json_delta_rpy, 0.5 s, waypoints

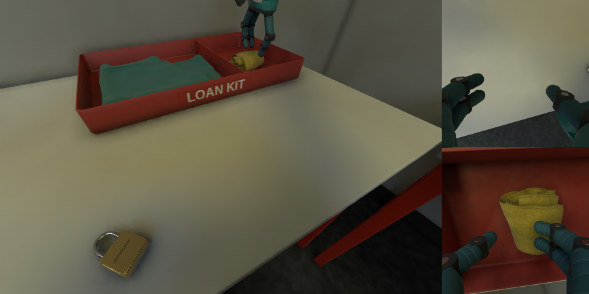R 559 -514 877, 10 -2 -99, 97 -22 10, 46, tips 0 -32 146, 12 31 147, -12 31 147. L 425 219 987, 15 -10 -98, -52 -85 1, 78, tips 0 48 146, 12 -47 147, -12 -47 147. Base. Head -40 45. Camera 170 -52 1046, 54 -46 -71, -64 -77 0

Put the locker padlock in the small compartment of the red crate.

{"right": {"position": {"x": -21.9, "y": 30.0, "z": 61.4}, "rotation": {"roll": 0.7, "pitch": 2.6, "yaw": -5.9}, "grip": 0.43, "thumb": {"thumb_x": 0.0, "thumb_y": -5.3, "thumb_z": 0.0}, "index": {"index_x": 0.0, "index_y": 5.2, "index_z": 0.0}, "middle": {"middle_x": 0.0, "middle_y": 4.7, "middle_z": 0.0}}, "left": {"position": {"x": 0.2, "y": 0.1, "z": -0.3}, "thumb": {"thumb_x": 0.0, "thumb_y": -0.5, "thumb_z": 0.0}, "index": {"index_x": 0.0, "index_y": 0.2, "index_z": 0.0}, "middle": {"middle_x": 0.0, "middle_y": 0.1, "middle_z": 0.0}}, "base": {"forward": -0.2, "left": -0.1, "turn_left": 0.0}}
